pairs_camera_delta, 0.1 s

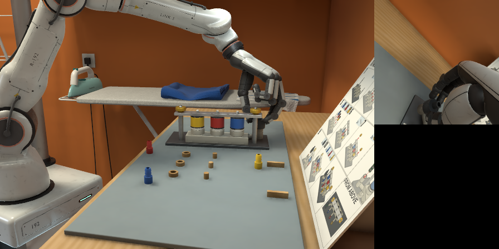R 210 -23 1000, -3 100 8, 98 5 -21, 27, tips 21 42 177, 34 91 178, 9 90 178, -14 57 94, -30 56 84. Base. Camera 320, -1 -97 -26

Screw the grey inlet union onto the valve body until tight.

position x=+0 y=+3 z=+1 rotation rx=-0.7 ry=+15.9 rz=+4.8 grip=-15 thumb thumb_x=+3 thumb_y=+6 thumb_z=-1 index index_x=-1 index_y=-5 index_z=-1 middle middle_x=+0 middle_y=-2 middle_z=+0 ring ring_x=+0 ring_y=+0 ring_z=-1 little little_x=+0 little_y=+0 little_z=-1 | base forward=+0 left=+0 turn_left=+0.0
